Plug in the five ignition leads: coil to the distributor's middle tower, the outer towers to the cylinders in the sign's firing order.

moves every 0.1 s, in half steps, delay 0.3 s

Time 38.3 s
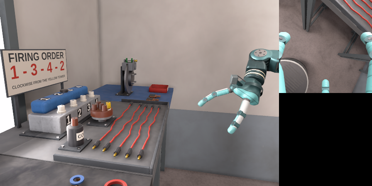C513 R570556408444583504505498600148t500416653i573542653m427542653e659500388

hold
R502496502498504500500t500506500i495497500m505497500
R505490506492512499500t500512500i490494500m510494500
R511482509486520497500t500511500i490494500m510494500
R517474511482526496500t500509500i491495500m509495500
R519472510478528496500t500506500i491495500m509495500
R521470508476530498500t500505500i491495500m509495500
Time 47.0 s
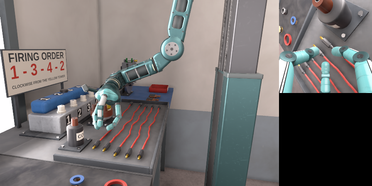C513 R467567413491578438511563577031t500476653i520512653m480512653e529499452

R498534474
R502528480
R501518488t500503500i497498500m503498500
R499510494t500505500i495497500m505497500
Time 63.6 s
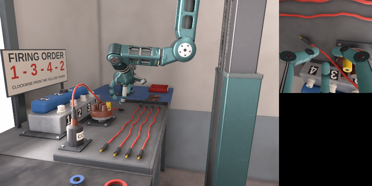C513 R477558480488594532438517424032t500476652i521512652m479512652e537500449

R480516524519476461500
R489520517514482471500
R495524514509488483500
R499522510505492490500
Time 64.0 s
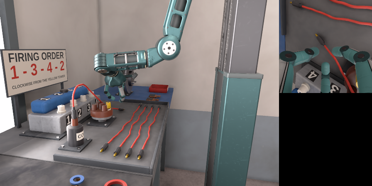C513 R473559488511587548464548420032t500476652i521512652m479512652e522497449

R501512506
hold
hold
hold
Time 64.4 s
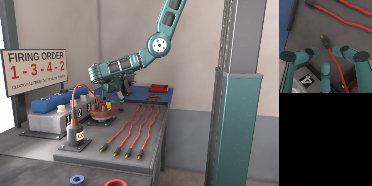C513 R472563491517582554477557421032t500476652i521512652m479512652e517496448

R510524523500494500500t500499500
R518546544500488500500
R518550546500490500500
R509540533
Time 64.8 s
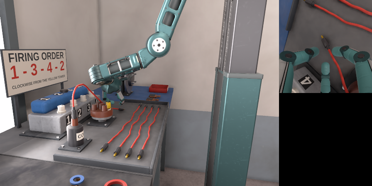C513 R473565493516582554479557420032t500476652i521512652m479512652e517496449

R502528520
R501518510t500503500i498499500m502499500
R502512504t500508500i493496500m507496500
R500506502t500501499i498499499m502499499
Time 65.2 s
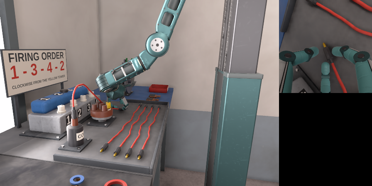C513 R475574500514582555482557420032t500475652i521512652m479512652e515495451

Rt500505498i493496497m506496497
R500504500t500504500i497498500m503498500
Rt500503501i498499501m502499501
Rt500502501i503502501m497502501
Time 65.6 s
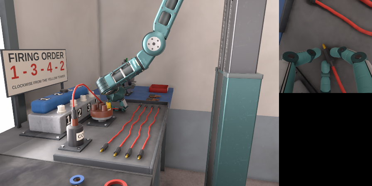C513 R475576501514582555482557420023t500480651i517510651m483510651e514495452

R500502500t500500499i499499499m501499499
R500504500t500504498i493496497m506496497
Rt500507497i488493495m512493495
Rt500508497i488493495m512493495
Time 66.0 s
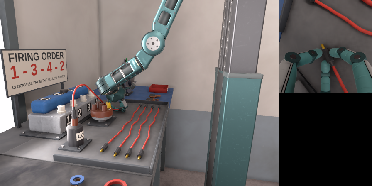C513 R475576501514582555482557420020t500484652i517510652m483510652e513494452

R500492500
R500484500t500505498i489494494
R500472500i488493493m510494494
R502464500
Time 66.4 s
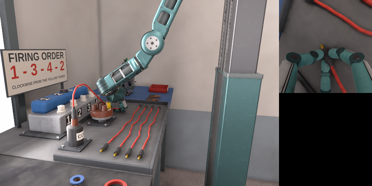C513 R475576501514582555482557420013t500488650i514508652m487508651e513495452

R502472500
hold
Rm510495495
Rt500503498m510495495
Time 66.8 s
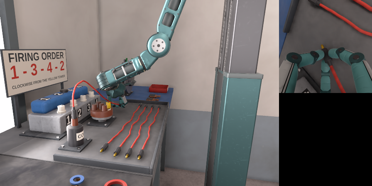C513 R475570501514583555482556419012t500488650i514508652m487508651e519497451

Ri488494493m510495495
Rm510495495
R498486498498500502500m510495495
R496462496494500503500m510495495
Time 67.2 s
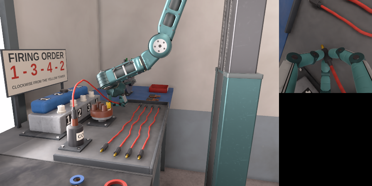C513 R475570501514582555482557420013t500488650i514508652m487508651e519497451

R495446490483498507500m511495495
R494440481475498510500m511496495
R492442477469498513500m511496495
R488446473467498515500t500503499m511496495
